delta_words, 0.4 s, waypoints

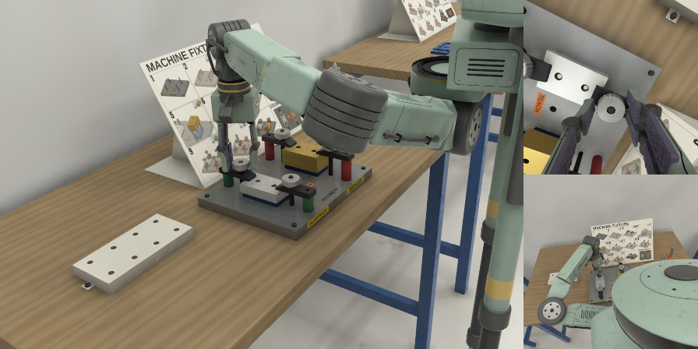R -72 490 1032, 0 100 0, -98 0 21, 42. Base. Camera 581, -3 45 89, 100 6 0

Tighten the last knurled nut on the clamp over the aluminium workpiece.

R right 0 tipaway 0 close 11 B500500500
